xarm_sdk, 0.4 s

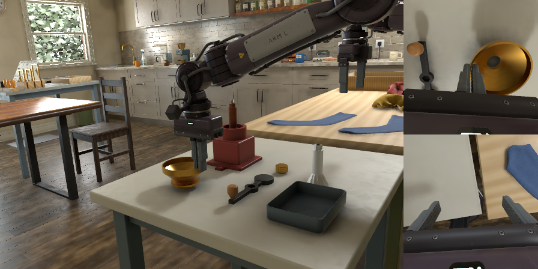R 416 -153 996, 0 0 -100, 0 -100 0, 110. L 571 337 861, 0 0 -100, 99 11 0, 2. Base. Camera 21 873 1127, 69 -68 -24, -71 -70 -6
right.set_servo_cartesian([416.4, -152.6, 996.5, 180.0, 0.1, 0.0])
right.set_gripper_position(850)
left.set_servo_cartesian([570.5, 337.5, 861.3, -180.0, 0.1, 96.4])
left.set_gripper_position(18)
base.move(0.0, 0.0, 0.0)

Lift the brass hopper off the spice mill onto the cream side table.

right.set_servo_cartesian([416.4, -152.5, 996.5, 180.0, 0.1, 0.0])
left.set_servo_cartesian([571.1, 337.7, 857.9, -179.9, 0.1, 96.4])
left.set_gripper_position(188)
base.move(0.0, -0.2, 0.0)
